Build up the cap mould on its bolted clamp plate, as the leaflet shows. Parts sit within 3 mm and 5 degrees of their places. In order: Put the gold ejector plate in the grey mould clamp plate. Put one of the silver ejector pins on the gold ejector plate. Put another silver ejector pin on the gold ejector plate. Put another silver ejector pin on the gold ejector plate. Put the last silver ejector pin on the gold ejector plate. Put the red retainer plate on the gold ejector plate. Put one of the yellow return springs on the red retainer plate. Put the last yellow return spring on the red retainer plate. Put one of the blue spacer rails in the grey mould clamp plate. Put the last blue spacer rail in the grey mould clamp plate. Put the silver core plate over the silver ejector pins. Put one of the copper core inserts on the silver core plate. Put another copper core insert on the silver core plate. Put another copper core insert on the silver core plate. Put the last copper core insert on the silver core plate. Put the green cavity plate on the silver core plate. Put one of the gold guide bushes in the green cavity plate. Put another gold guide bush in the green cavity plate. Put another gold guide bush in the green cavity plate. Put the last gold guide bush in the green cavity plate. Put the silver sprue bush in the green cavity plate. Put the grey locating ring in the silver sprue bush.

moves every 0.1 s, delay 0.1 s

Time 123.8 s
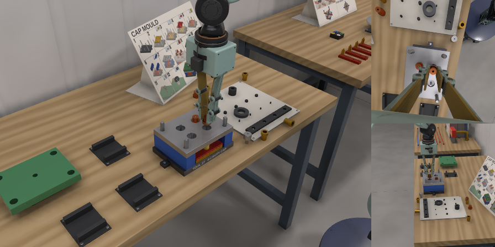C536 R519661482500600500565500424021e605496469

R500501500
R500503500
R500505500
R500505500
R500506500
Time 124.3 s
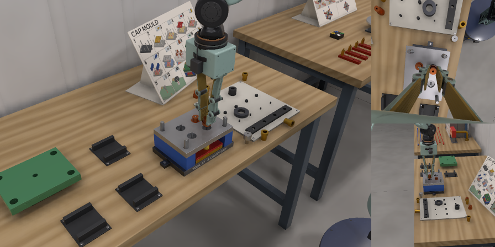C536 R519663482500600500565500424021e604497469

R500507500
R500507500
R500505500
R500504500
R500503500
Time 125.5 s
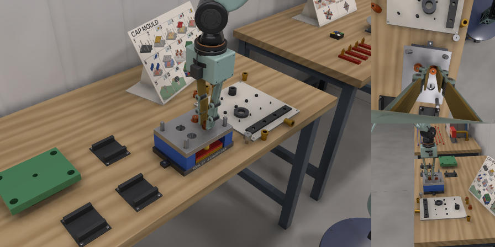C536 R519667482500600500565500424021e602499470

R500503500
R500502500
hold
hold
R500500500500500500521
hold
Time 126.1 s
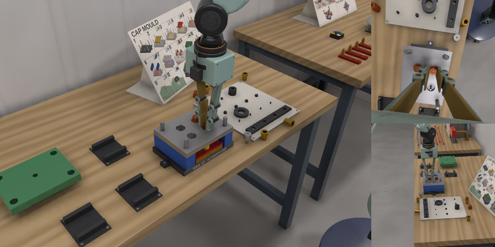C536 R519668482500600500565500424021e601499470

R500499500
R500497500
R500491500
R500484500
R500473504
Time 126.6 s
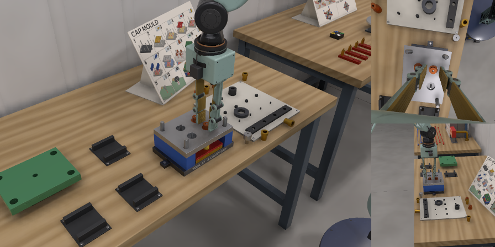C536 R519664482500600500565500424042e603498470

R499467510
R499472523
R498482537
R496495548
R496503552
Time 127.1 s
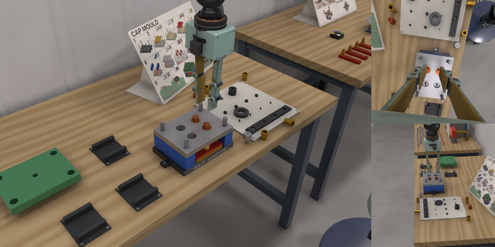C536 R518652496500600500565500424042e609495476

R496511553
R497514552
R496515552
R496516552
R496516552
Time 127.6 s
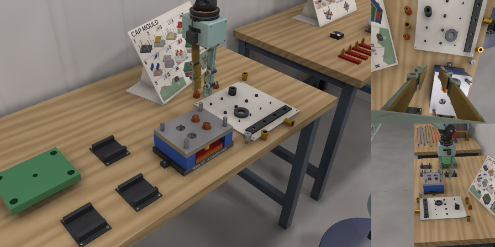C536 R516659523500600498565498424042e603502492

R497517551
R496517551
R496518551
R496519549
R497521545
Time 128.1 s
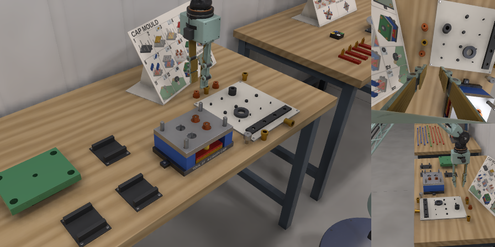C536 R515668550501600498565498424042e598512508

R498522535
R499522525
R499518514
R499513506
R499507501
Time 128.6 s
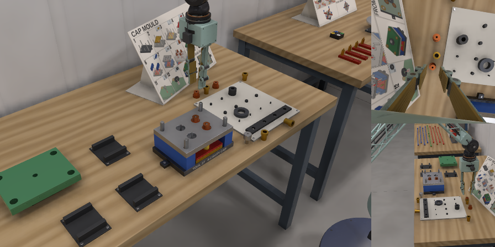C536 R514678562500600499565499424042e594520516

R500503500
hold
R500501500
hold
hold
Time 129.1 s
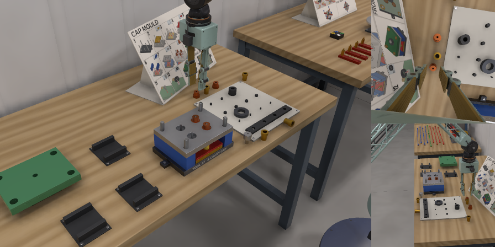C536 R514679562500600500565500424042e594520516

R500506500
R500513500
R500518500
R500517499
R500513500
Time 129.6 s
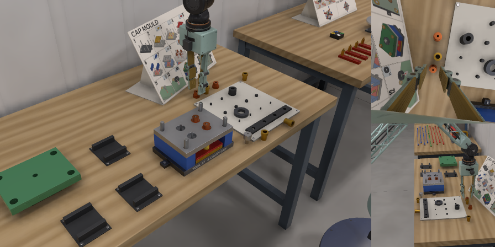C536 R514685562500600500565500424042e591523517

R500508500
R500503500
hold
hold
hold
R500500500500500500460
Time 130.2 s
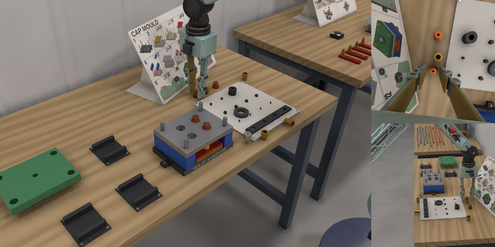C536 R514687562500600500565500424042e590524518

R500500500500500500460
R500500500500500500460
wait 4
R500500500500500500463
hold
hold
R500496500
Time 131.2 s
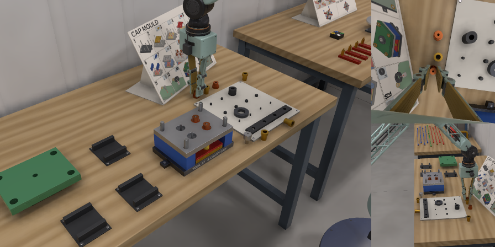C536 R514687562500600500565500424020e590524518

R500489500
R499479494
R497471484
R495469471
R493473460
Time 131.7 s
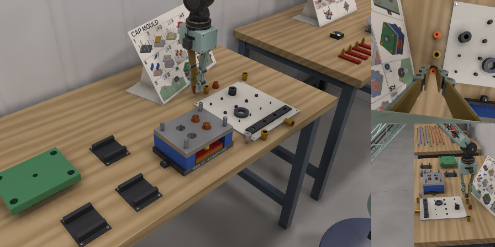C536 R513678558499600500565501424020e594517512

R492478453
R490481451
R490482450
R490483450
R491483450
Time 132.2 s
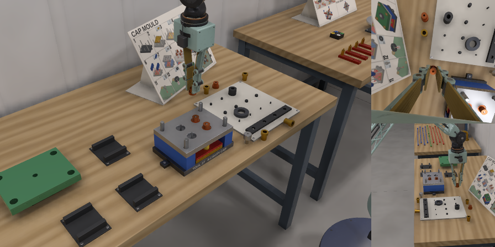C536 R508666533500600501565501424020e596509495

R491483451
R491482451
R491483451
R490484450
R490484449
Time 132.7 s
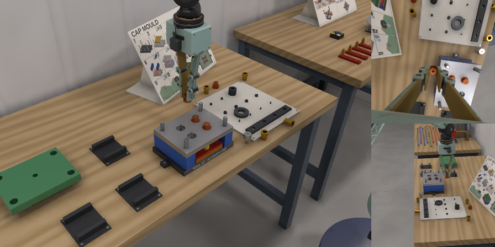C536 R503658506500600501565501424020e597504480

R491488451
R491494454
R493503463
R495513475
R497518487
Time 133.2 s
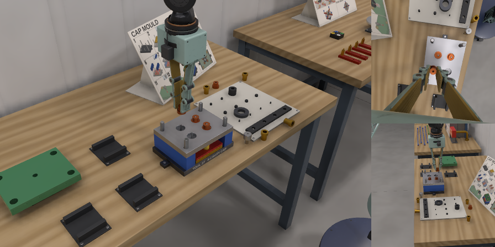C536 R499655483500600501565501424020e595504469

R499515495
R500509500
R500505501
hold
hold
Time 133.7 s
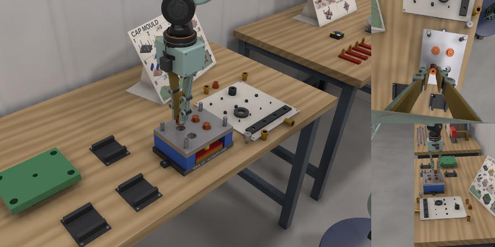C536 R498661481500600500565500424020e593506469

hold
hold
hold
R501500500
hold
R500500500
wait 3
R500502500
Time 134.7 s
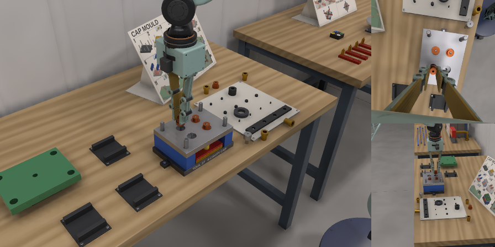C536 R498661481500600500565500424020e593506469

R500504500
R500506500
R500507500
R500508500
R500508500
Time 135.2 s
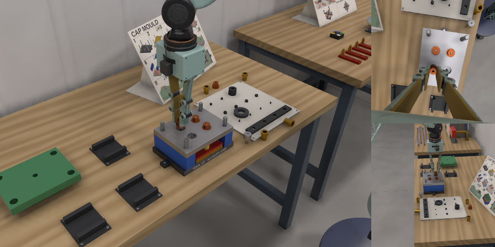C536 R498664481500600500565500424020e591507469

R500507500
R500506500
R500506500
R500505500
hold
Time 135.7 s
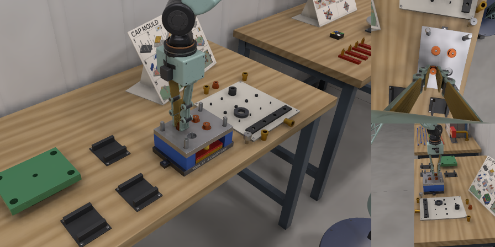C536 R498668481500600500565500424020e590509470

hold
R500500500500500500522
hold
R500499500
R500497500
R500490500
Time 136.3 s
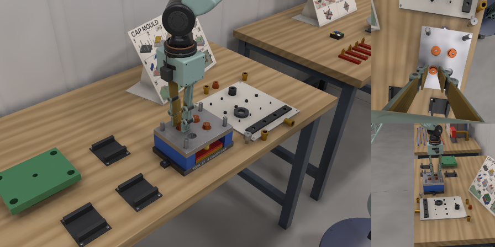C536 R499667481500600500565500424042e590509470

R500482501
R502472507
R506469515
R512475531
R516486544
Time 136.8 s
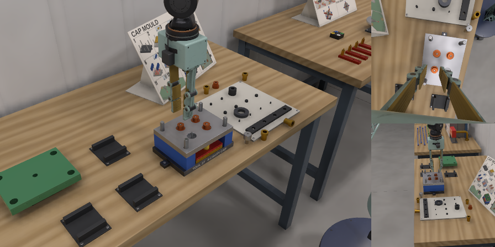C536 R501654488499600500565501424042e597503472

R518498552
R519504553
R519509554
R519512554
R519513553
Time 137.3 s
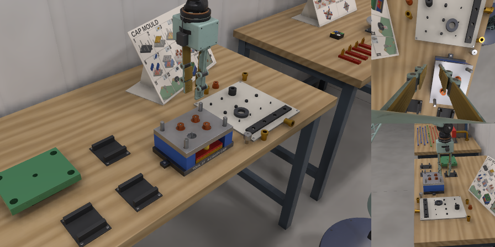C536 R511656515499600499565499424042e602502487

R519512553
R518512553
R518512553
R519512553
R519512553
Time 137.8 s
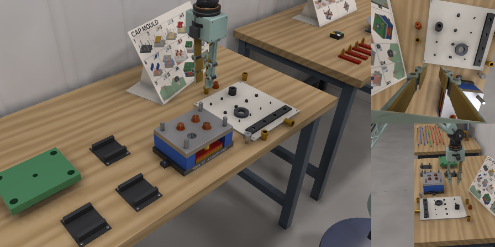C536 R521663543500600498565499424042e604505503

R519512553
R518513553
R519514552
R518516550
R514518541
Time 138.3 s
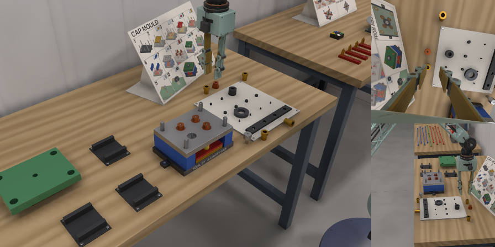C536 R532670571500600498565499424042e607511520

R510521530
R506519518
R503514508
R500509502
R500505500
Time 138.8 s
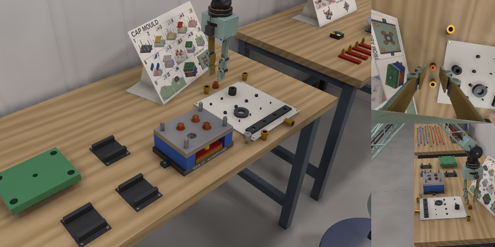C536 R535678580500600499565499424042e605516527

hold
R500500500
hold
hold
R500506500
R500513500
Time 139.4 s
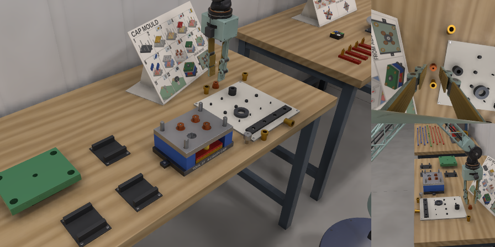C536 R535679580500600500565500424042e605516527

R500518500
R500518500
R500514500
R500508500
R500502500
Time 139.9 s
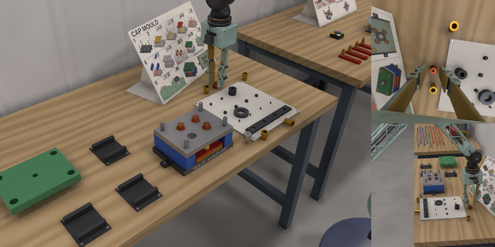C536 R535687580500600500565500424042e602520529

R500501500
hold
hold
R500500500500500500460
R500500500500500500460
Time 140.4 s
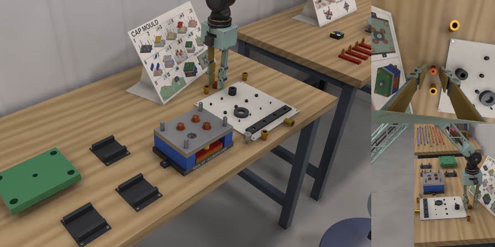C536 R535687580500600500565500424042e602520529

R500500500500500500460
R500500500500500500464
hold
hold
R499498500
R499491500
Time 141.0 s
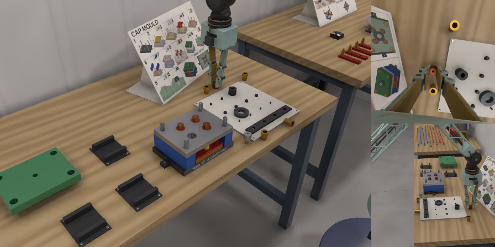C536 R535687580500600500565500424020e602520529

R499482497
R497472486
R494468472
R490470459
R488476451
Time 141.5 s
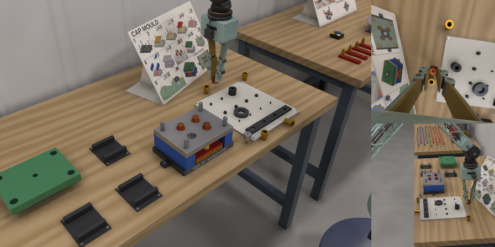C536 R533675572499600501565501424020e606511519

R487481447
R487482446
R487482446
R487482446
R487482446
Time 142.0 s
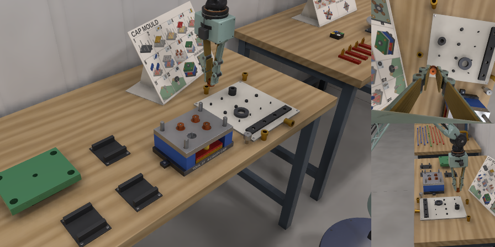C536 R526665544500600502565501424020e606503501

R487483446
R486483447
R487483447
R487483447
R486482446
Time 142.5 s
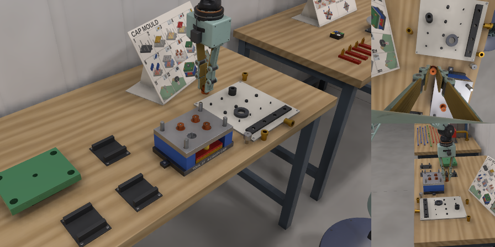C536 R519656516500600502565501424020e607498484

R486483446
R486485446
R487488445
R487492445
R487502450
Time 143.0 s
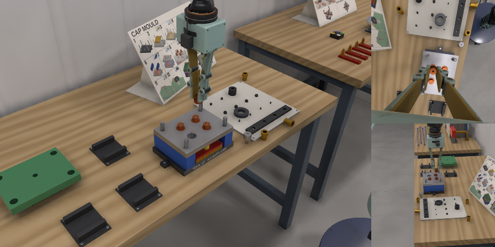C536 R511648487500600501565501424020e606496469

R488513457
R492525472
R496529485
R499525495
R500517499
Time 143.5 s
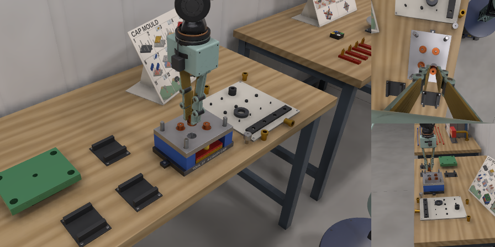C536 R507657471501600501565500424020e599501464

R500509501
R500505501
hold
hold
R500500500
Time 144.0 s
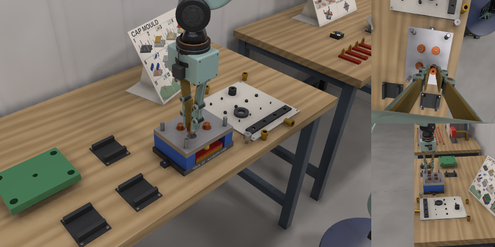C536 R507661471500600500565500424020e598501464

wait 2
R500502500
R500504500
R500506500
R500507500
R500508500
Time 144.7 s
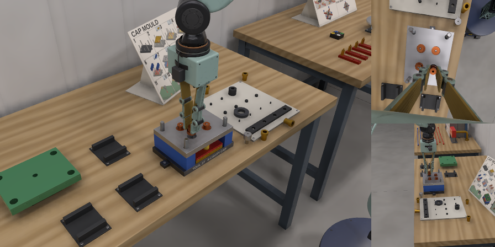C536 R507663471500600500565500424020e596502464

R500508500
R500507500
R500506500
R500506500
R500506500
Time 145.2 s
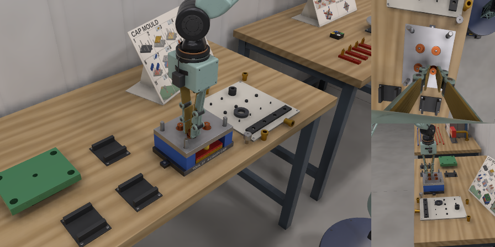C536 R507667471500600500565500424020e595504464

hold
hold
R500500500500500500535
R500499500
hold
R500497500
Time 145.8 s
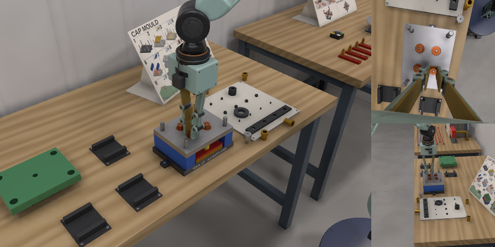C536 R507668471500600500565500424025e594504464

R500491500
R499483499
R493476497
R484475495500500501500
R469482491498500502500
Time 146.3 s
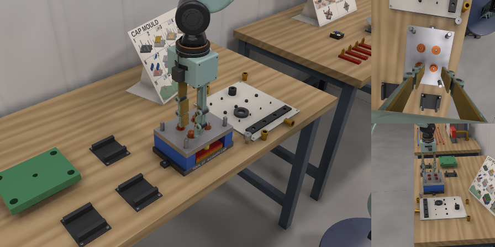C536 R505660471500600500565500424055e597502463

R455491487497500503500
R446501484496500504500
R446505483495500505500
R445507484495500507500
R445507484494500508500
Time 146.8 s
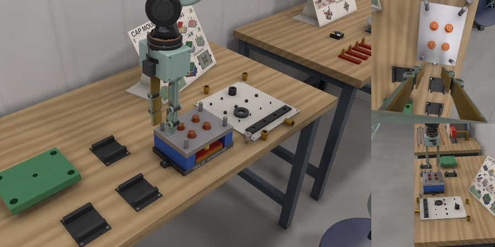C536 R481657464495600494565499424055e584513462

R445507484494500508500
R445507485494500509500
R445507483494500509500
R445506483494500509500
R444507483494500509500
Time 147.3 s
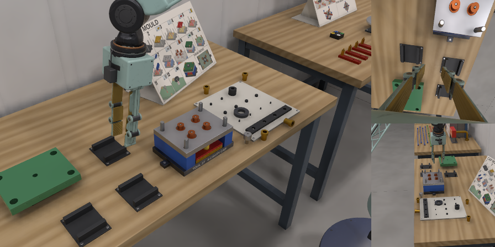C536 R452660455485598486565499424055e570529462

R444508484494500509500
R444507483494501509500
R444507483494501509500
R445507483494500509500
R445507483493500510500
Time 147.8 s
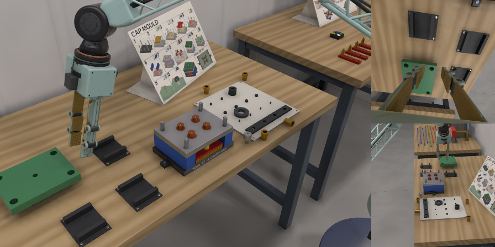C536 R423663447476594477565499424055e555551462

R445509483494500510500
R447512484494500509500
R455516487
R466519491497501505500
R479518494497501505500
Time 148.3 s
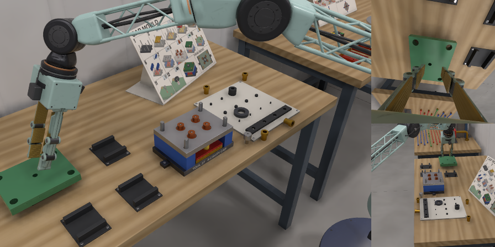C536 R399668440468590471566499425055e542581461

R489514497
R495509500
R498505500
hold
hold
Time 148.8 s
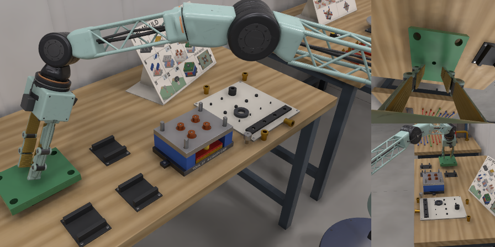C536 R394674439465588469565500424055e541583461

hold
hold
hold
R500502500500500500540
R500503500500500500540
R500504500500500500540
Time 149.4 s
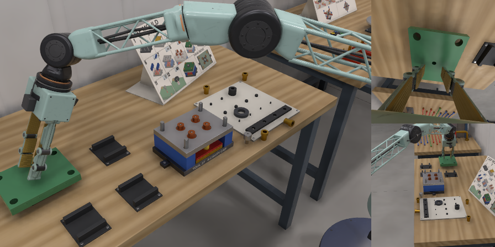C536 R394674439464588469565500424057e542583461

R500504500500500500540
R499505500500500500540
R499505500500500500540
R500504500500500500540
R500503500500500500540
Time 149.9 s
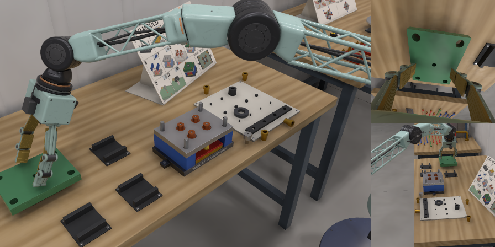C536 R394676439464588469565500424127e541584461

R500504500500500500540
R500505500500500500528
R500504500
R500504500
R500505500
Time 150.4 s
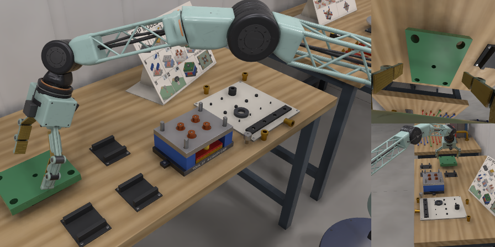C536 R394678439464588469565500424176e541585461

R500506500
R500511500
R500515500
R500514500
R500508500
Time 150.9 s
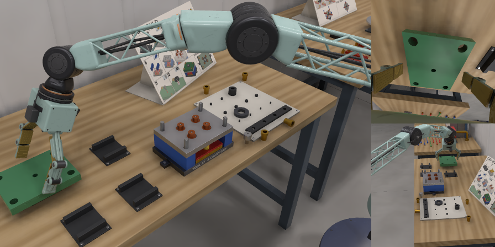C536 R394684439465588469565500424176e540588461

R500504500
hold
hold
hold
R500500500500500500460
R500500500500500500460
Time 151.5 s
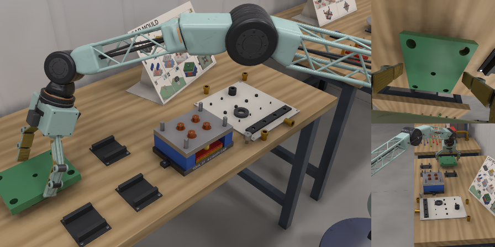C536 R394686439464588469565500424176e540588461

R500500500500500500460
R500500500500500500460
R500500500500500500460
R500500500500500500490
R500496500500500500490
